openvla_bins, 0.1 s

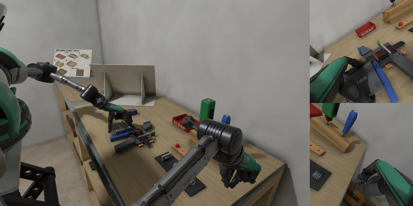R 198 212 479, -1 92 40, 84 -21 50, 0, tips 15 41 124, 23 50 125, 6 50 125, -10 41 61, -21 40 54. L -172 118 888, 12 95 29, -85 25 -47, 94, tips 15 7 124, 24 -101 126, 6 -104 125, -10 -40 63, -22 -39 56. Base. Camera 508, 0 -92 -40

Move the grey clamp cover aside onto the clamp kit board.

128 128 128 128 128 128 0 128 128 128 128 128 128 128 128 128 128 128 128 128 128 128 128 128 128 128 128 128 247 128 128 128 128 128 128 128 128 128 128 128 129 128 128 128 128 128 128
